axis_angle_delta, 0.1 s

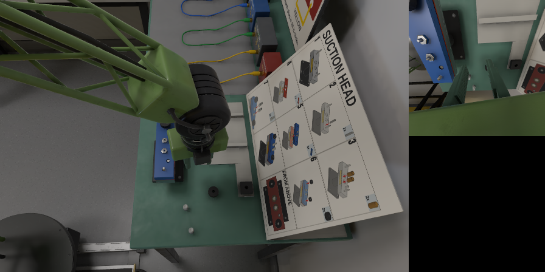R 797 -30 85, 0 0 -100, 100 -6 0, 37. Base. Camera 726 -272 674, 16 45 -88, 95 -30 2

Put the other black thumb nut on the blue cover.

position: 1.3 -3.2 -2.9; rotation: -0.01 -0.01 1.00 16.5
base: 0.0 0.0 0.0
